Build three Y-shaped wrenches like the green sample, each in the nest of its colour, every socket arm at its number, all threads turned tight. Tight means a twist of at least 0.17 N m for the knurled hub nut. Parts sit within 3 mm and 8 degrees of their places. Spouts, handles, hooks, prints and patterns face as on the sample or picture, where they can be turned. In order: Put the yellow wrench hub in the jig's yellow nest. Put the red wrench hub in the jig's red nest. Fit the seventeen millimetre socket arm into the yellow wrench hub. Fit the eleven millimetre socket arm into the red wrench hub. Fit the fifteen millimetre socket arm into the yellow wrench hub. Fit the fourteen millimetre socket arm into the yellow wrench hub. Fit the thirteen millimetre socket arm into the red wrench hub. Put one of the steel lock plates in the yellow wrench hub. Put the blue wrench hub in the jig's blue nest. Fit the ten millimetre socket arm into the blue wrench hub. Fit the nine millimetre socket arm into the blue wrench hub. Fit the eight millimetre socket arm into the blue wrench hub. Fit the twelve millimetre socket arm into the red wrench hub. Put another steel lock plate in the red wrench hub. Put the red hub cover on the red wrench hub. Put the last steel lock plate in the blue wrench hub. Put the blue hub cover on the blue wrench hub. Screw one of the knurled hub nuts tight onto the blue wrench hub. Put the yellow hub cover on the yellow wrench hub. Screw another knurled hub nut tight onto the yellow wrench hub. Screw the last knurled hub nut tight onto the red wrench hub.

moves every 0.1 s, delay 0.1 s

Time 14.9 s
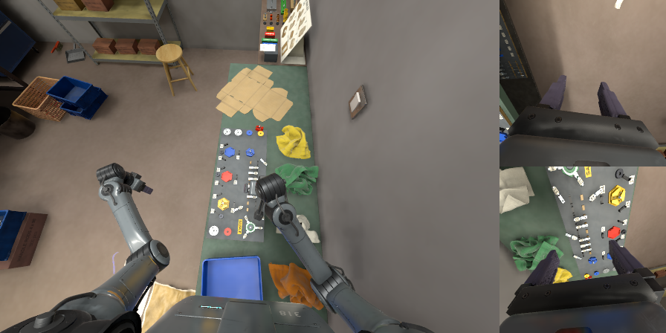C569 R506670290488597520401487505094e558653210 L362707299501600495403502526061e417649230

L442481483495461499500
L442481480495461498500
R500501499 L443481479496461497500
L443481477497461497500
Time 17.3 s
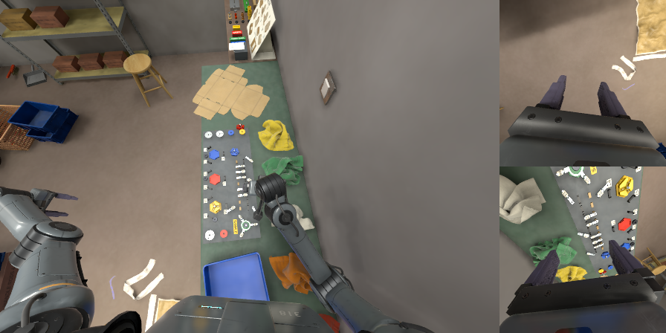C569 R511668291488597521401486507094e563651210 L308686280523597500467508406061e377615245

B494511434
B494511430
B494512427
B494513425
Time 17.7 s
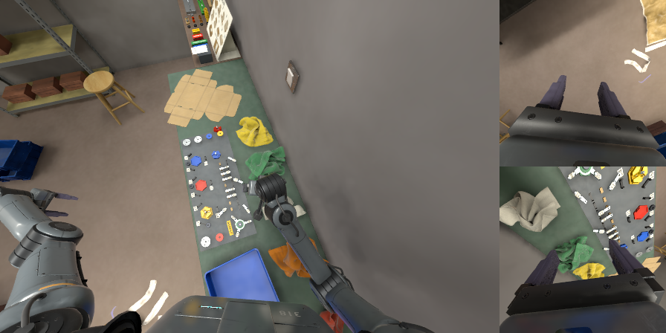C569 R512664288488597521401486510094e561648203 L309682283522597499464508407061e378612250

B493513422
B493513420
B493513419
B494513418
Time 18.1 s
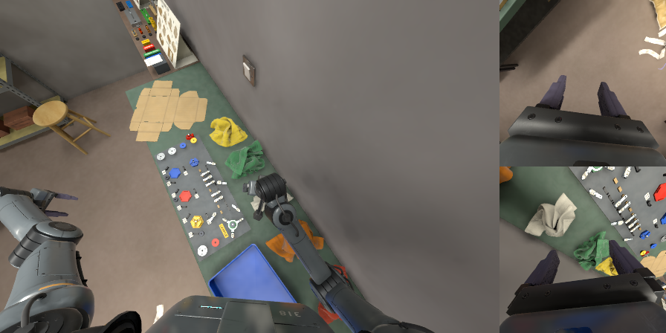C569 R509670288488597521401486508094e559653207 L306688280523597500466508406061e374618245

B494513418
B493514420
B493513422
B494512424
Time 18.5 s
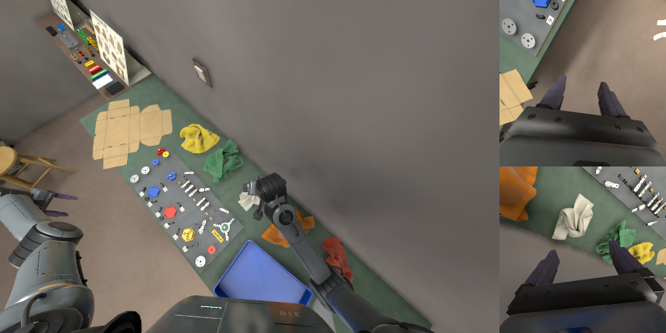C568 R511667289488597521402486511094e560651204 L309685286523597499464508407061e377615252

B494512426
B494512429
B494511434
B494510438
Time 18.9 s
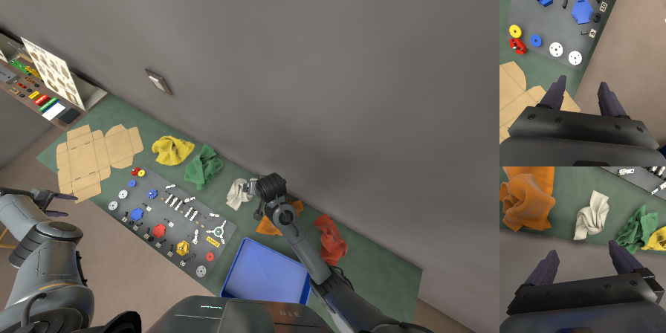C569 R514667284488597521402486511094e562650200 L311685282523597499463508407061e379615248

B495509443
B496508448
B496508454
B496507461
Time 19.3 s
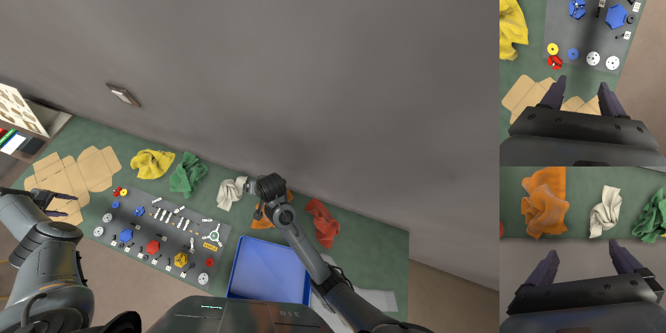C569 R507667289488597521401486507094e559651208 L304685279523597500467508406061e373615244

B497505468
B498504474
B498503480
B499502488
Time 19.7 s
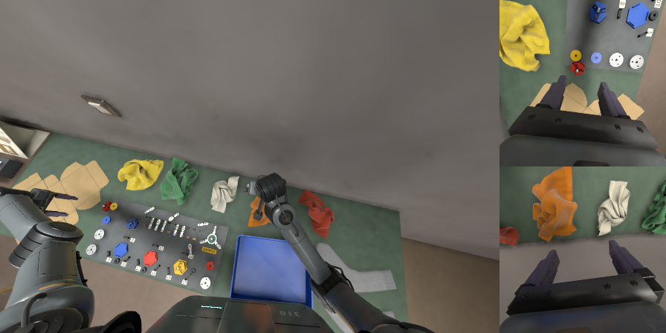C568 R509668289488597521401486506094e561651209 L306686277522597500468508406061e375615243

B500501495
hold
hold
hold
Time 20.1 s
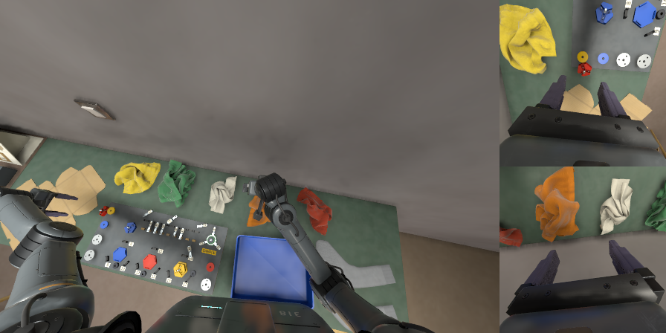C568 R508668289487597521401486505094e561651210 L306686276522597501468508405061e375615242

hold
hold
R500501500 L500501500
R500506500e500506500 L500506500e500506500
R500513500e500514500 L500513500e500514500
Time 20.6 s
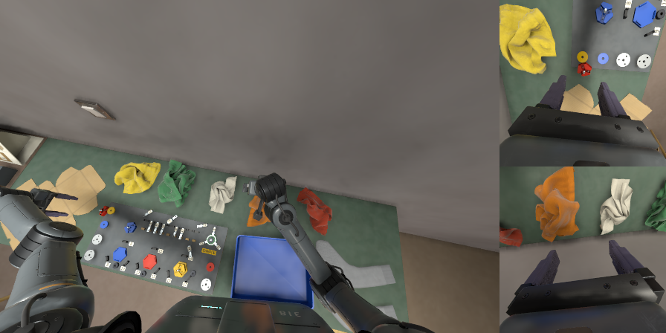C568 R508668289487597521401486505094e561651210 L306686276523597501468508405061e375615242

R500519500e500519500 L500519500e500519500
R500523500e500520498 L500524500e499519500
R500525500e501520498 L500525500e499518501
R500522500e501520499 L500522500e499519501
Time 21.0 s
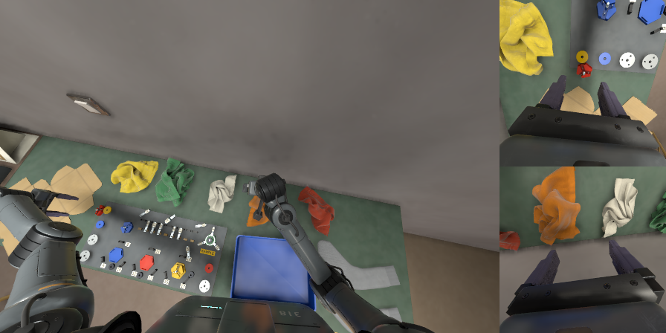C569 R509670288487597520401486504094e563653209 L307688272523597501470508405061e376617240

R500519500e500520500 L500519500e500520500
R500519500e500520500 L499518500e500520500
R500520500e500520500 L500520500e500520500
R500520500e500520500 L500520500e500520500
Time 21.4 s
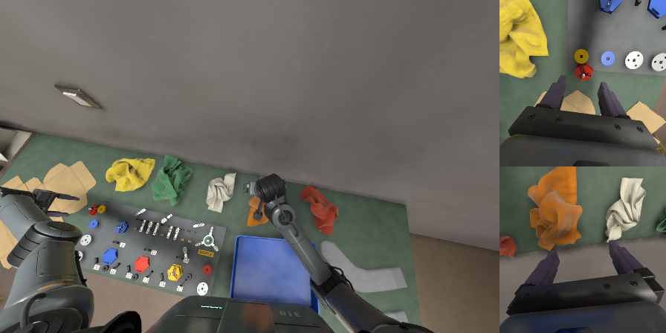C568 R512668294487597521401486505094e566650213 L310686280522597501469508405061e379613247

R500519500e500520500 L500519500e500520500
R500519500e500520500 L500519500e500520500
R500519500e500520500 L500519500e500520500
R500517500e500520501 L500517500e501521500
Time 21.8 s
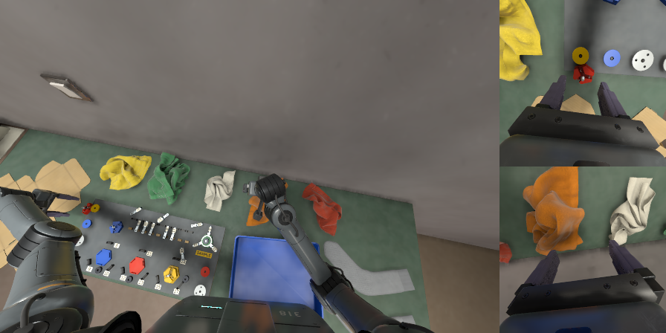C569 R507667284487597521401486505094e560649204 L304685269523597501469508405061e374612236

R500511500e500517503 L500511500e502520499
Le501511499
hold
hold
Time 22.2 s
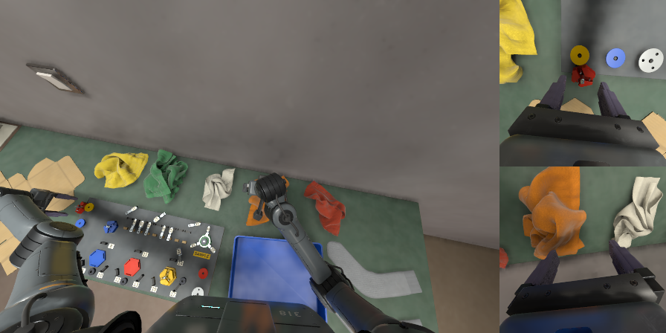C568 R506667290487597520401486504094e560651212 L303686274522597501470508405061e373616242

hold
L500501500
L500502500
L501507500499500500500
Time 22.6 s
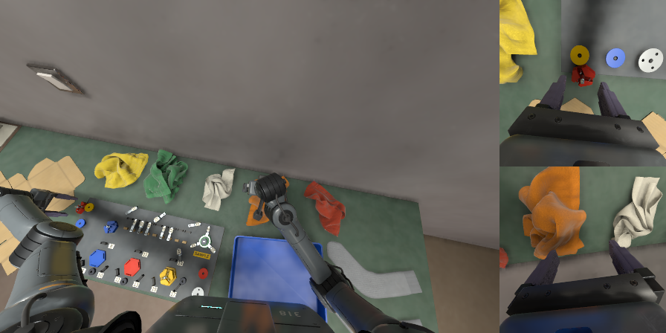C568 R506667290487597520401486504094e560651212 L303686274523597501470508405061e373615242

L503512500
L505517500
L505519500
L503515500
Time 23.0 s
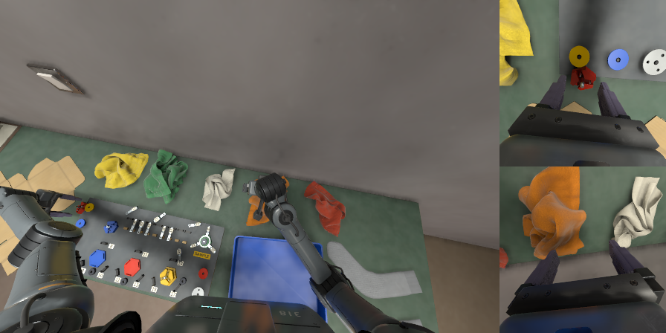C568 R506668290487597520401486504094e560651212 L304691274523597500470507405061e373615242

L501508500
hold
hold
L500501500500500500460
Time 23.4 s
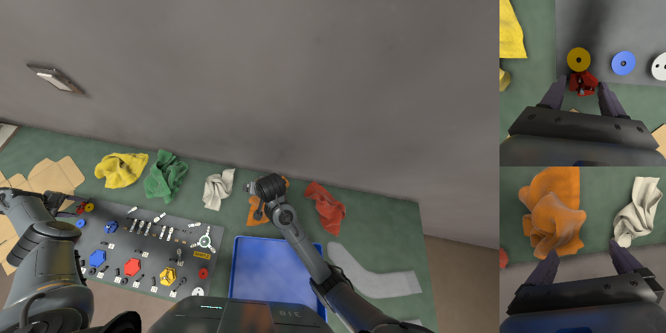C568 R506668290487597520401486504094e560651212 L305695274523597500470507405061e373615242

L500501500500500500460
L500500500500500500460
hold
L500500500500500500460
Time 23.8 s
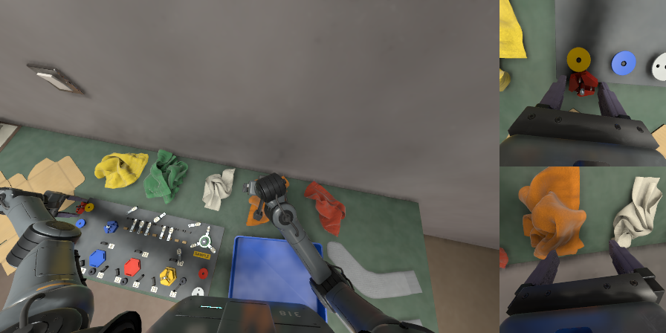C568 R506668290487597520401486504094e560651212 L305695274523597500470507405058e373614242

L500500500500500500460
L500500500500500500490
L500500500500500500490
L500500500500500500490
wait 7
Le498495504
L499499500
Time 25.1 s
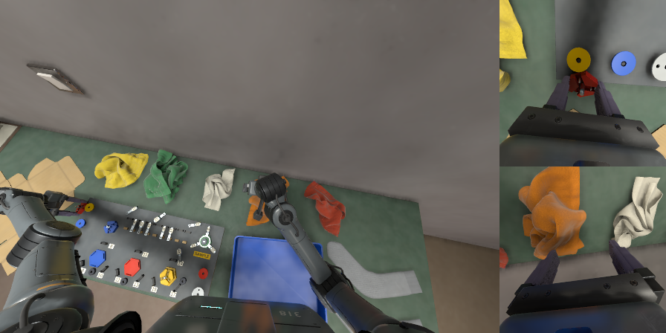C568 R506668290487597520401486504094e560651212 L305695274523597500470507405048e373614242

L498494500
L495488501
L492480502
L490474503500502501500
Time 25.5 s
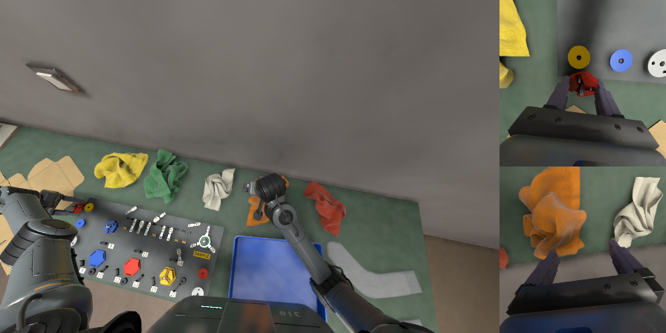C568 R506667290487597520401486504094e560651212 L304691274523597500470507405048e372612243

L497479502500509503500
L510489500501518504500
L525497499503527506500e532543487
L533501499505533508500
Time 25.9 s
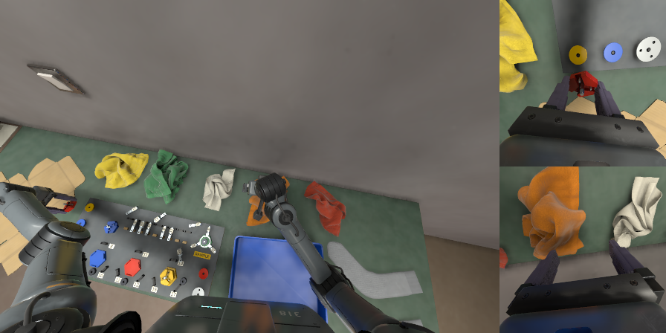C568 R506667290487597520401486504094e560651212 L305683275517599498451506413048e376618242

L539502500506537508500
L544502500508542508500
L548501500510545507500
L550501501512546505500
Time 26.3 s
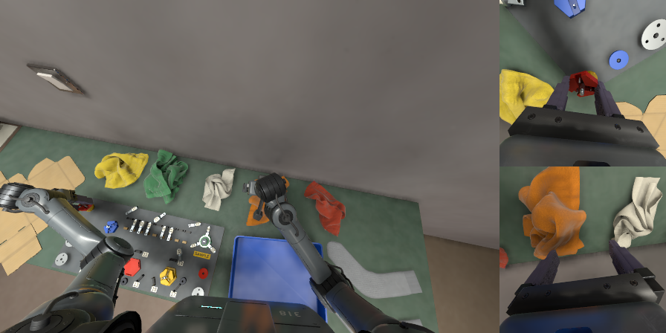C568 R506668290487597520401486504094e560651212 L323684276503600503410504457048e395638232

L551501501512543503500
L551500501510538501500
L548500501507528500500
L544500501504515499500
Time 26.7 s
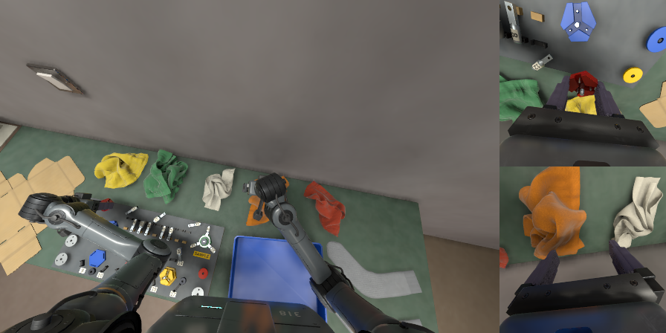C568 R506668290487597520401486504094e560651212 L345684276505598518402502517048e421648230

L534501500502506499500
L521501500
L510500500
hold
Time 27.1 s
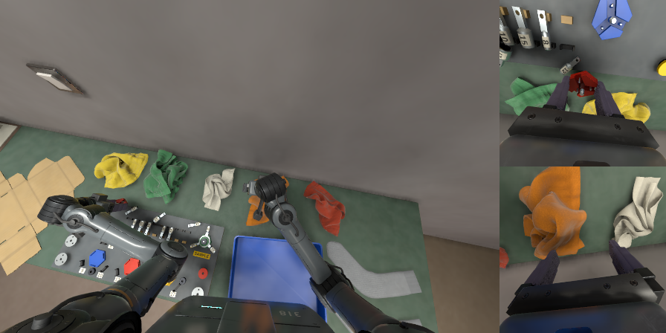C568 R506668290487597520401486504094e560651212 L359684276507598520404502526048e435650228

hold
hold
R500499500 L500498500
R500494500e500493500 L500493500e499494499
R500486500e500486499 L500486500e499486499
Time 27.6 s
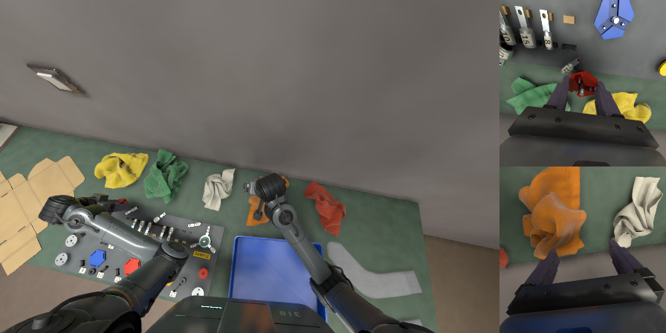C568 R506668290487597520401486504094e560651212 L359684276508598520404502526048e435650228

R500480500e500481500 L499480500e499481500
R500476500e499480502 L500476500e499480500
R500476500e499480502 L500476500e499480500
R500479501e500480501 L500479500e499480500
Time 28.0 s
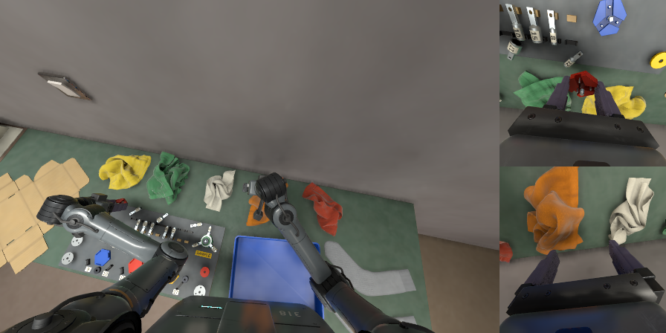C568 R509669292487597520401486505094e562654213 L361685279508598520404502527048e437653230

R500481500e500480500 L500481500e500480500
R500481500e500480499 L500481500e500480500
R500480500e500480500 L500480500e500480500
R500480500e500480500 L500480500e500480500
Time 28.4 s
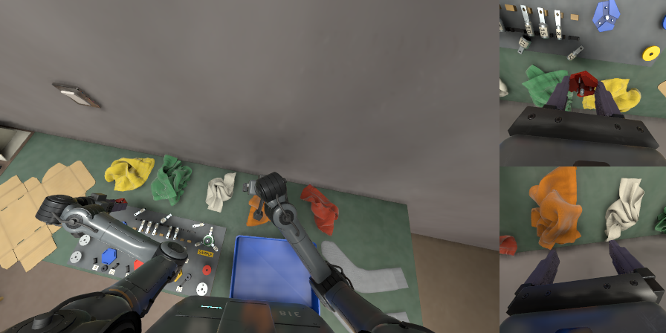C569 R507663289487597520401486505094e561647210 L360679275508598520404502527048e436645227

R500480500e500480500 L500481501e500480500
R500480500e500480500 L500480500e500480500
R500481500e500480500 L500480500e500480500
R499483500e500480499 L500483500e501480500
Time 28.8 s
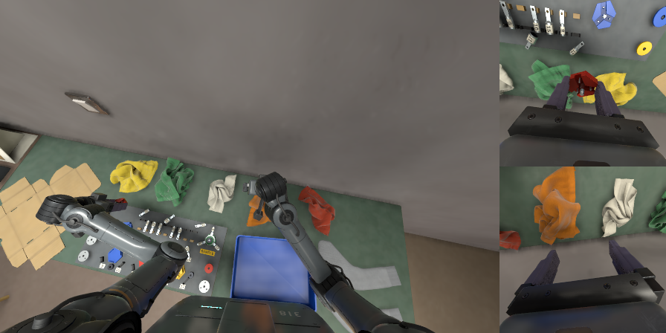C569 R509664288487597520401486504094e563649210 L362680274508598520404502526048e437647226

R500488500e501482497 L500488500e502481500
Re501490497
hold
hold
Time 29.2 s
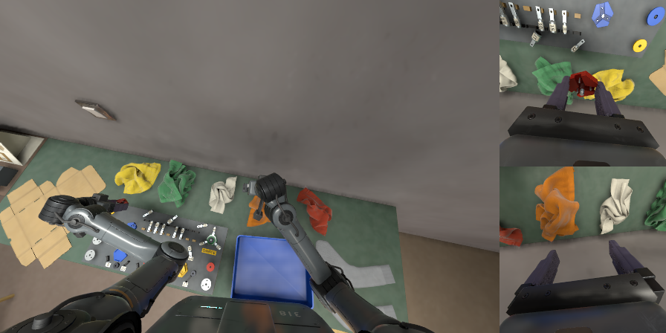C568 R508668289487597521401486505094e561651210 L361684277508598520404502528048e436650228

hold
hold
L500499500
B498501506
B493503518
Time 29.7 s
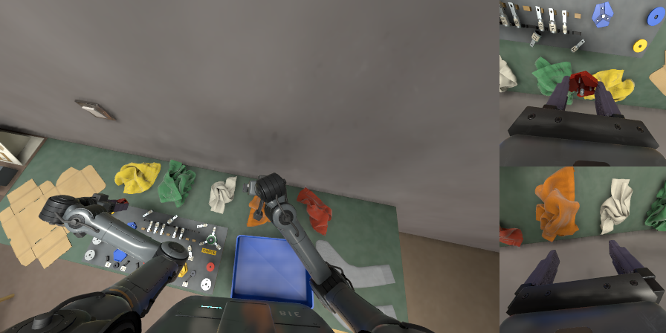C568 R508668289487597521401486505094e561651210 L361684277508598520404502527048e436650227

B488506531
B482506544
B478505554
B474505562
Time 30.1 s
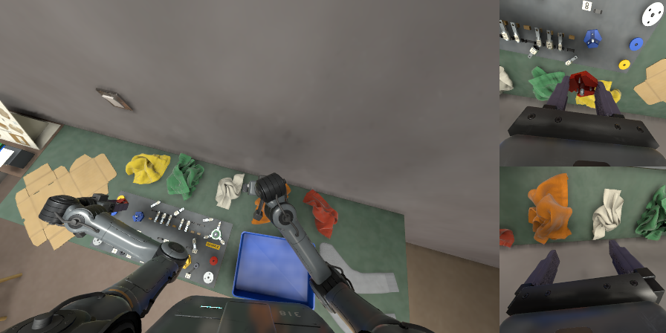C569 R506667289487597520401486502094e562651211 L359683272507598520403502525048e437649225

B472507568
R499500499 B471510572
B471511573
B472511571
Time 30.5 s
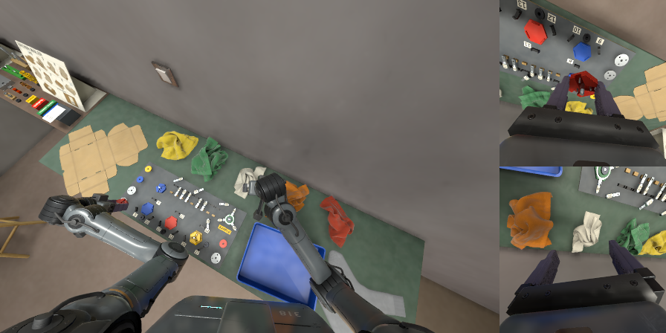C569 R507667290487597520401486501094e563650213 L360683271507598520403502523048e438649225

B474511566
B477510559
B480508551
B484507541
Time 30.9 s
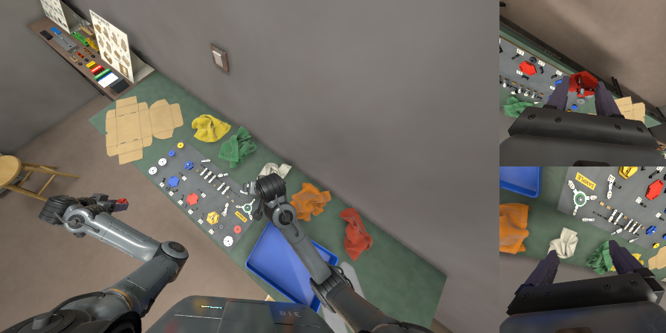C570 R504669286487597520401486503094e560652209 L358684270507598520403502525048e435650223

B489505528
B495502514
hold
hold
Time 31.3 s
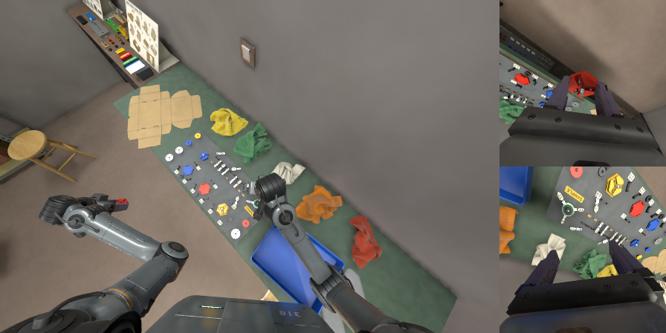C569 R508667291487597520401486504094e562650213 L361682277508598520404502526048e437648230

hold
hold
hold
hold
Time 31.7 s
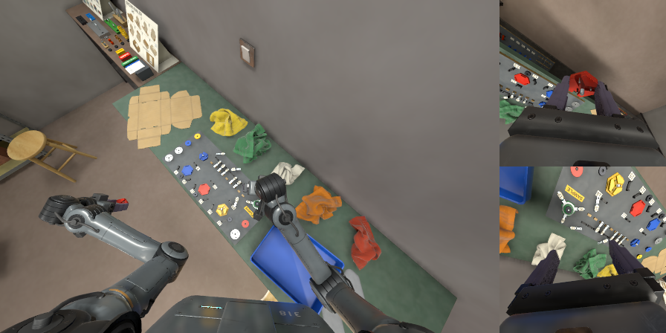C568 R508667291487597520401486505094e562650212 L361683278508598520404502527048e437648229

R508502498499505500500 L506500503500495500500
R519504494499511499500 L515500506500488500500
R535507490497519498500 L531501511500476500500
R546510486496526499500 L544500516500466500500
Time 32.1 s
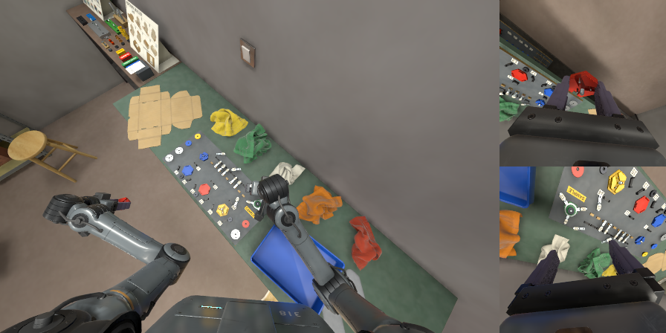C568 R514668290491597520402487517094e569650210 L366682280505598521401502513048e442649224

R548510485496527499500 L549500519500462500500
R545510486496526499500 L548499518501461500500
R542509488496525500500 L546498519501462499500
R541509487496523500500 L545499518501463499500
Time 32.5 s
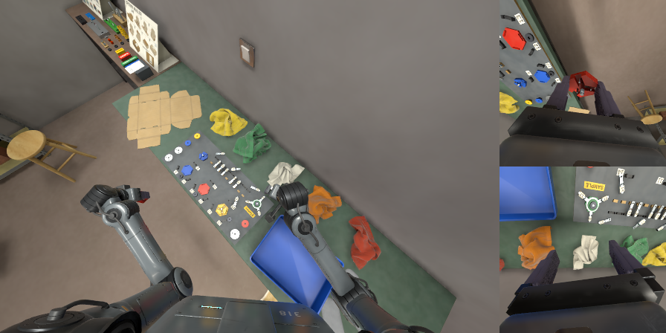C569 R533672284499599517415490551094e579648204 L385682287493598520407501463048e441650207

R539509487496523500500 L545500517501464499500
R539508488497523500500 L545500516500465499500
R540508488497523500500 L545500517500465499500
R542509487496524501500 L547500517500463499500
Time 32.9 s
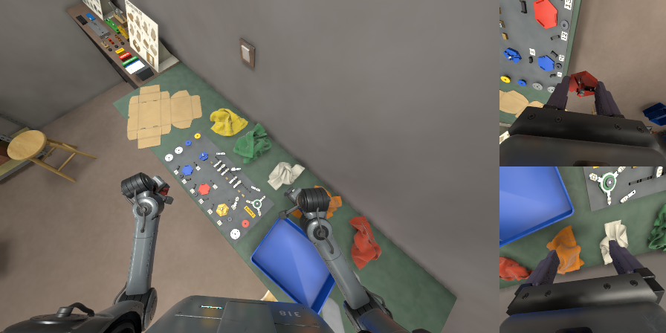C569 R551676279503599511439493579094e585646195 L405683295484598514441502419048e416647200

R545510486496526502500 L551503518500459499500
R547511485496528502500 L550508518500459500500
R548510485497529502500 L544517517500464500500
R544509486497526502500 L534525514500472500500
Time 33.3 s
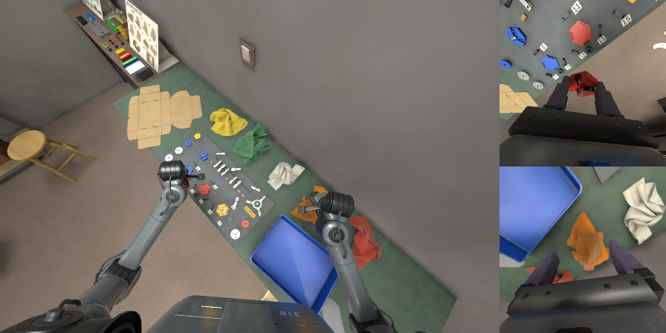C568 R571680273503600504475497597094e584645186 L428685302479598503497502400048e405643221

R532507489498519502500 L519529508500484500500
R518505494499511501500 L507530503500494500500
R507503497499505500500 L500531500
L499531500501500500500
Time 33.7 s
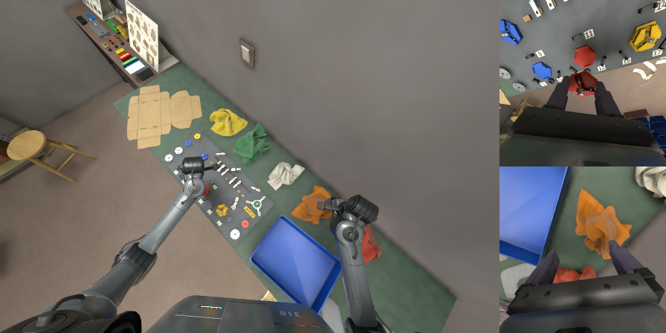C568 R585683268500600500505500600094e581645183 L437698305479598496524501403048e414645228

R500499501 L500530501
L500530501
L500530500
L500527500
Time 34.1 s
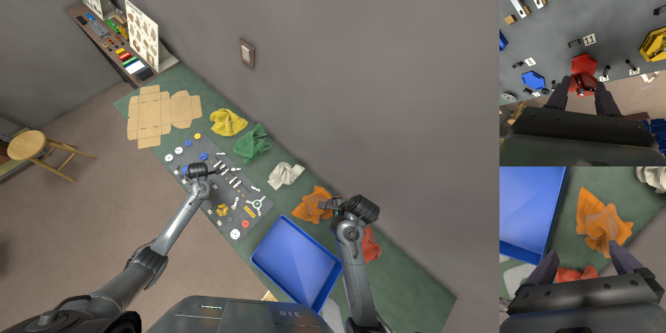C568 R586683268500600500507500600094e581645183 L437712306479598497524502403048e423648225

L500519500
L499511500
L499505500
hold
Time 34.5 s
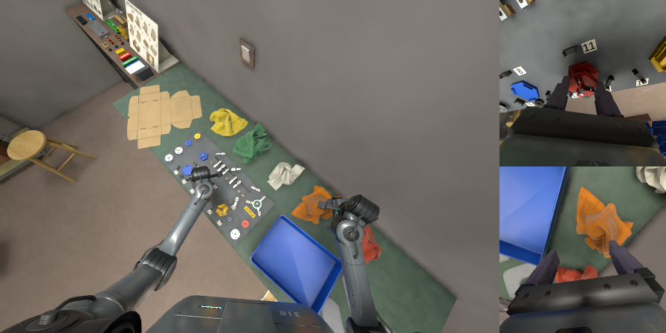C568 R586683268500600500506500600094e581645183 L437721305479598497524502403048e429649224

hold
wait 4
L501502501500499499500
L501504502499499499500
L501505501
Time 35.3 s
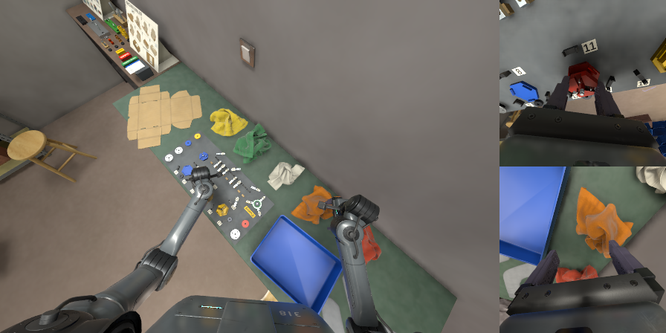C568 R586683268500600500506500600094e581645183 L437721306479598497525502403048e430649224

L500506501
L500505500
L500503500
hold
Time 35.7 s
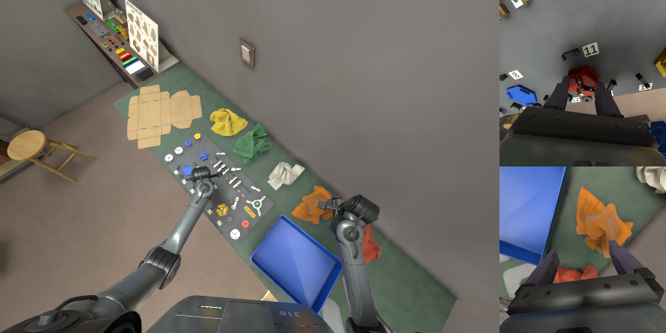C568 R586683268500600500506500600094e581645183 L438724306480598496525501403048e432649225

hold
L500500500500500500510
L500501500500500500507
hold
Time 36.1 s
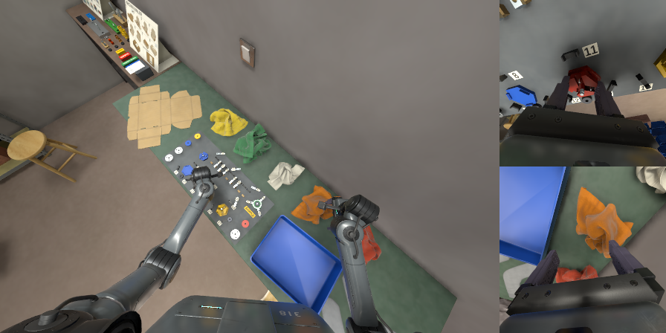C568 R586683268500600500506500600094e581645183 L438724306479598496525501403048e432649225

hold
hold
hold
hold
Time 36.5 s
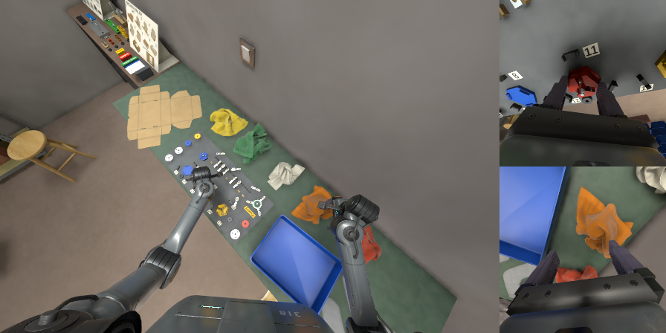C568 R586683268500600500506500600094e581645183 L438724306480598496525501403055e432649225

hold
L502493499
L505484500500500500479
L511476506500500499500
L520472513501502497500
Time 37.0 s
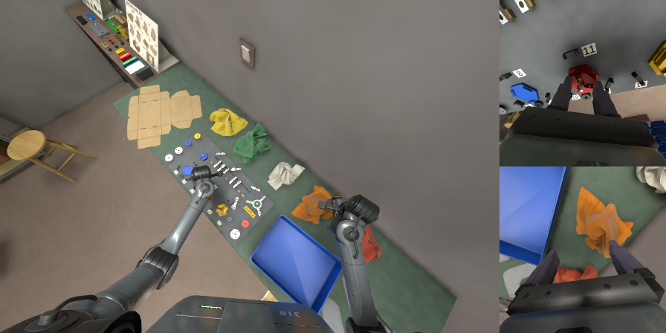C568 R586683268500600500506500600094e581645183 L439719306480598496525501403035e430649225

L532479523501504496500
L542490531500505494500
L550496536500506492500
L551498537501507492500
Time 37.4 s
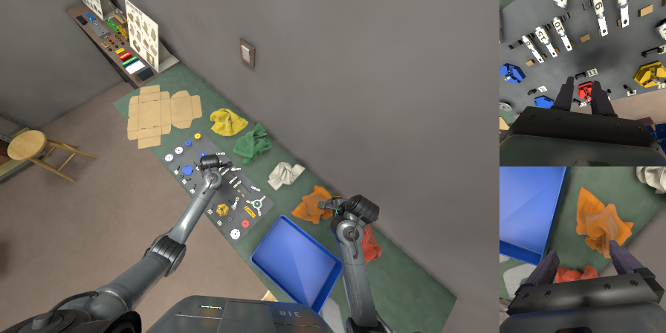C569 R586683268500600500506500600094e581645183 L455712318487599498519500402034e435647234

L548500536501507493500
L544501533501506493500
L533504525501505494500
L520509514500503497500
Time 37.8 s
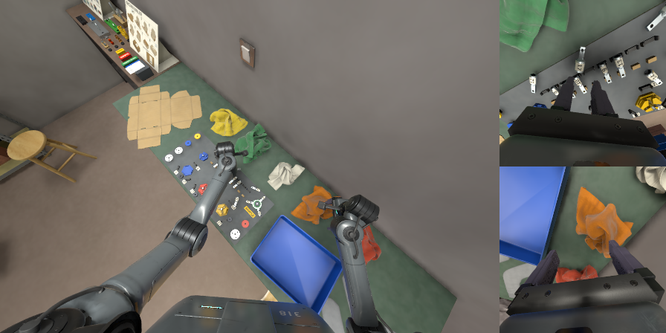C568 R586683268500600500506500600094e581645183 L475712333498600500509500400034e454641248

L509511505500501499500
L503510502
L499507500
hold
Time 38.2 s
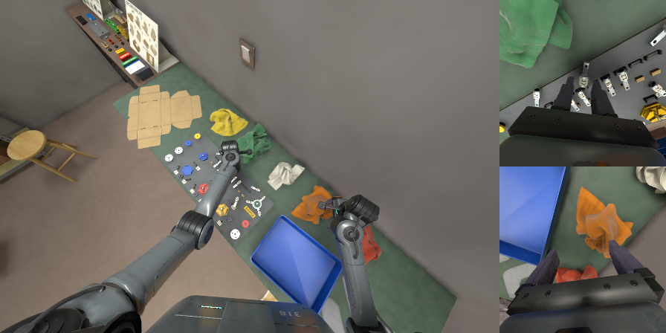C568 R586683268500600500506500600094e581645183 L479717336500600499507500400034e459637253

hold
L500500500
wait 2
L500505499500499500497
L500511498500498500500
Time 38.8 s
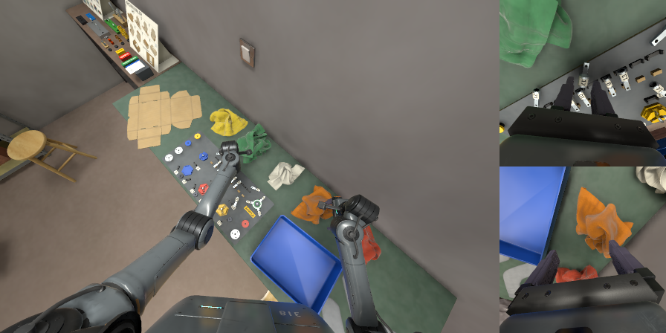C568 R586683268500600500506500600094e581645183 L479717335500600500508500400034e459637253

L501515498
L501516500
L500513500
L500508500
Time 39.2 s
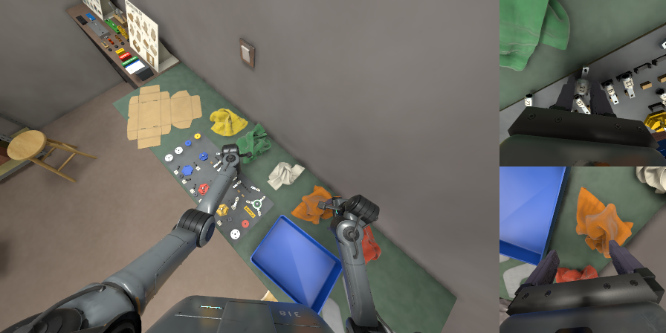C568 R586683268500600500506500600094e581645183 L479724335500600499509499400031e460635255

L500504500
hold
hold
L500500500500499500469
hold
